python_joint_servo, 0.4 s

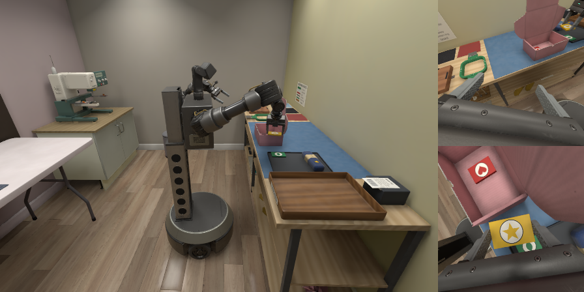R joints 122 23 -112 105 -55 21 -71, 535 -88 126, 12 29 -95, 93 -37 1, 84. L joints 106 131 -54 142 -60 34 -95, 260 472 233, 80 -33 -50, -52 -79 -31, 110. Torso joints 588. Base. Camera 100 -1305 615, 5 90 -42, 100 -6 -2
right.servo_j([2.130, 0.394, -1.950, 1.831, -0.958, 0.364, -1.231])
right.gripper.move(0.084)
left.servo_j([1.847, 2.278, -0.940, 2.482, -1.056, 0.599, -1.665])
left.gripper.move(0.110)
torso.move(0.588)
base.move(0.000, 0.000, 0.000)

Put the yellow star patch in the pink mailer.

right.servo_j([2.096, 0.159, -1.918, 1.620, -0.943, 0.463, -1.352])
right.gripper.move(0.082)
left.servo_j([1.847, 2.278, -0.942, 2.482, -1.056, 0.599, -1.666])
